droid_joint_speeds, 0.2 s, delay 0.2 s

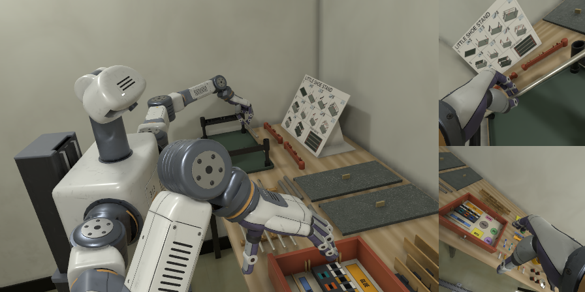R joints 81 72 -27 119 -85 103 -152, 411 -324 1184, 5 3 -100, 95 29 6, 96, tips 15 -12 123, 21 106 124, 4 106 125, -13 107 122, -28 104 102. L joints 86 100 -84 53 113 -61 -38, 345 818 952, 3 -3 -100, -97 -25 -2, 7, tips 15 -36 124, 24 -58 125, 6 -58 125, -10 -42 56, -22 -42 51. Torso joints 628. Base. Camera 378 -747 1572, -10 90 -42, 99 5 -11

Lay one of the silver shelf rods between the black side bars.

[0.01, -0.01, 0.00, 0.00, 0.00, 0.01, 0.01, 0.00, 0.000, 0.000, 0.000, 0.000, 0.000, 0.000, 0.000, 0.000, 0.000, 0.000, 0.000, 0.000, 0.000, 0.000, 0.000, -0.03, 0.01, -0.09, 0.06, 0.03, 0.13, 0.04, 1.00, 0.000, 0.000, 0.000, 0.000, 0.000, 0.000, 0.000, 0.000, 0.000, 0.000, 0.000, 0.000, 0.000, 0.000, 0.000, 0.000, 0.000, 0.000, 0.00]
